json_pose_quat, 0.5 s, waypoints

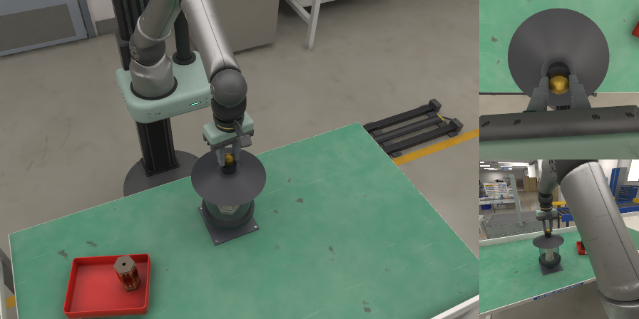R 600 48 278, 0 0 -100, 9 -100 0, 29. Camera 1243 -227 1087, -59 28 -76, 41 91 2
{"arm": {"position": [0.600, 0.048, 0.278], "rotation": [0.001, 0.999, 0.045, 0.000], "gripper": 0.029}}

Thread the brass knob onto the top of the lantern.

{"arm": {"gripper": 0.040}}
